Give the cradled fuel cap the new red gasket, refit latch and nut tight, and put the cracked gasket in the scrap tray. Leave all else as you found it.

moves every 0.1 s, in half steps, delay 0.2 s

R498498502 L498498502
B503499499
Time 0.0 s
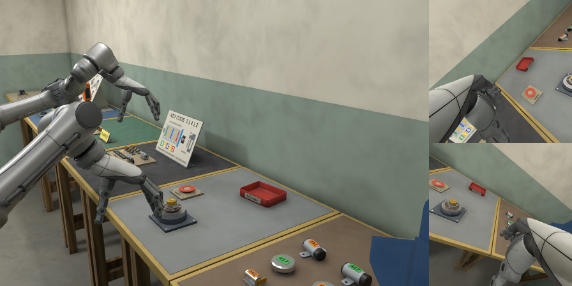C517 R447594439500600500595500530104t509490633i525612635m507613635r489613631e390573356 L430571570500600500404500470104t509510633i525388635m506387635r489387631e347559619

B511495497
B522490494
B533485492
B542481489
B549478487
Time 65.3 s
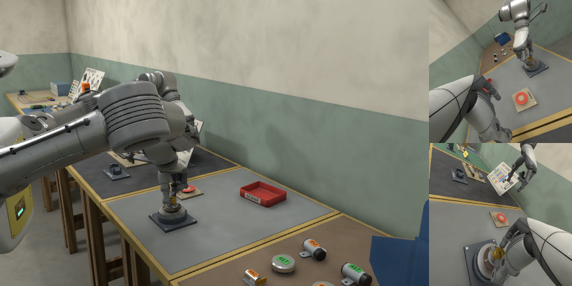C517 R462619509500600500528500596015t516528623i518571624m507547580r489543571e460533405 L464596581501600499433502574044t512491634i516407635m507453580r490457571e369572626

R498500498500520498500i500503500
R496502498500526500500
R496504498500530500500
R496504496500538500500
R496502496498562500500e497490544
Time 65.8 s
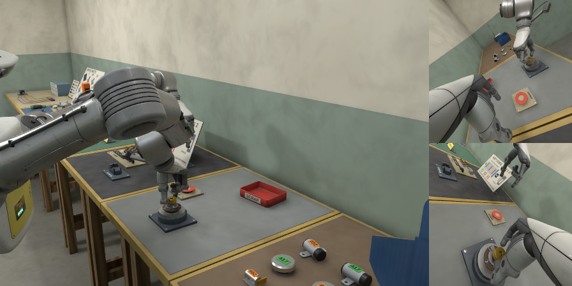C517 R462620509500600500546500589019t516526622i518576624m507547580r489543571e457527410 L464596581501600499433502574044t512491634i516407635m507453580r490457571e369572626

R496500498498590500500t500501500i500498500
R498498500500606498500t501505500i500495500
R498496502500606496500i500495500
R496496500498574498500t501505500i501495500
R498498498498536498500t500501500i500498499
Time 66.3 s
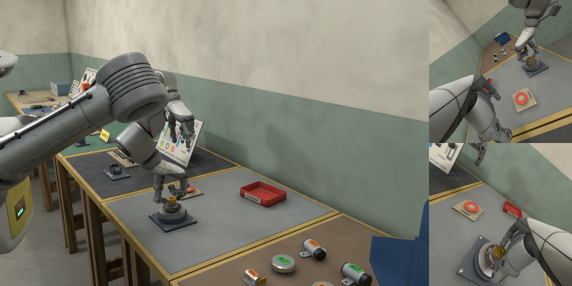C517 R462620509500600501594500533013t516530622i518572624m507547580r489543571e455523428 L464596581501600499433502574044t512491634i516407635m507453580r490457571e369573626

R499500494498508500500t500505498i501493497m500500498r500500498
R498500496500494500500t501509497i502490495m500500496r500500497
R498498498500460500500t501510497i502489496r500500497
R498498498500422500500t501511497i502489496m500500497r500500497e512510429
R498498496500400500500t500511497m500500497r500500497
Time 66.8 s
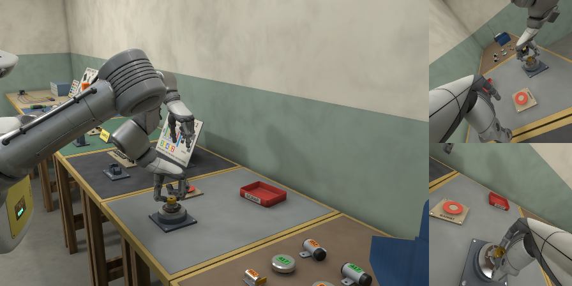C517 R462620509500600500596500529011t517532621i518570623m507547576r489543569e455523429 L464596581501600499433502574044t512491634i516407635m507453580r490457571e369573626

R499498494500398500500t501510497m500500497r500500497
R498498496500406500500t501510498m500500497r500501497
R500498496502416500500t500509498m500500497r500501497
R502498496504432500500t500509498m500500497r500501497
R504496496504462500500t500510497m500500497r500501497
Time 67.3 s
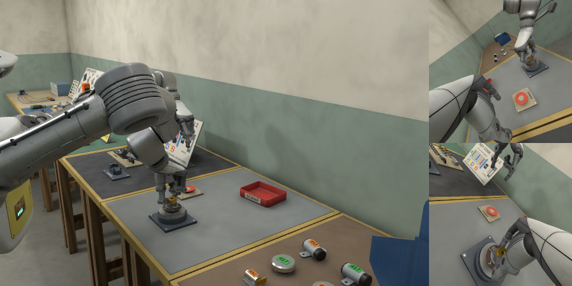C517 R461620509501600498544501590010t517533622i518570623m507547572r489544564e459529410 L464596581501600499433502574044t512491634i516407635m507453580r490457571e369573626

hold
R502494500t500510497m500501498r500501498
R500494498502498502500
R500494498
hold
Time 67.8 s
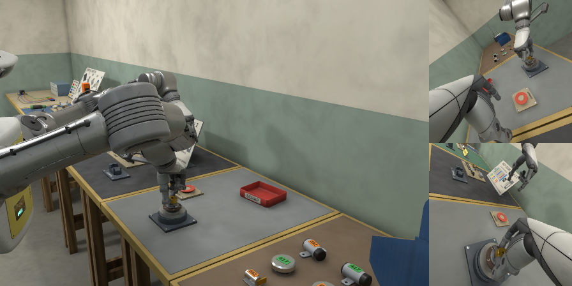C517 R462619508500600500529500596010t517532622i519569623m507548568r489546560e460534405 L464596581501600499433502574044t512491634i516407635m507453580r490457571e369573626

hold
hold
R498498498
R498500498
R498502498
R498504498500502500500t501508497i501493497r500501500
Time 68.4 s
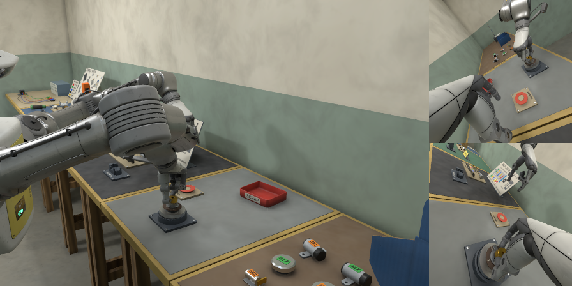C517 R462619508500600500528500596010t517532622i519569623m507548568r489546560e460535405 L464596581501600499433502574044t512491634i516407635m507453580r490457571e369573626

R500504498500506500500t500503499i500497499r500501500
R500504498t500499500i500501500r500499500
Rr500499500
R500502498500502498500t500499500i500501500e499494508
R498500498500528500500t500499500i500501500e489466527
